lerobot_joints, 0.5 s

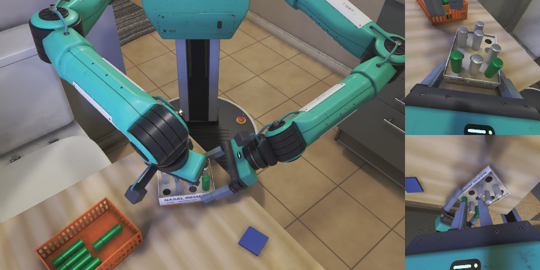R joints 95 7 -93 50 -68 97 70, 700 -18 112, -28 14 -95, -44 -90 0, 23. L joints 74 39 -88 92 -58 36 -55, 641 24 24, 11 -85 -51, -99 -13 0, 97. Torso joints 493. Camera 1116 22 696, -68 0 -74, 0 100 0
{"right_j1.pos": 94.6, "right_j2.pos": 7.4, "right_j3.pos": -93.2, "right_j4.pos": 49.9, "right_j5.pos": -67.7, "right_j6.pos": 97.4, "right_j7.pos": 69.9, "right_grip.pos": 21, "left_j1.pos": 73.9, "left_j2.pos": 38.7, "left_j3.pos": -87.6, "left_j4.pos": 92.0, "left_j5.pos": -58.1, "left_j6.pos": 35.6, "left_j7.pos": -54.9, "left_grip.pos": 88, "t1.pos": 493.3}

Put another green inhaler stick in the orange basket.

{"right_j1.pos": 90.8, "right_j2.pos": -0.3, "right_j3.pos": -90.7, "right_j4.pos": 37.0, "right_j5.pos": -62.1, "right_j6.pos": 104.5, "right_j7.pos": 63.5, "right_grip.pos": 21, "left_j1.pos": 73.8, "left_j2.pos": 38.8, "left_j3.pos": -87.5, "left_j4.pos": 92.0, "left_j5.pos": -58.1, "left_j6.pos": 35.6, "left_j7.pos": -55.0, "left_grip.pos": 84, "t1.pos": 493.2}
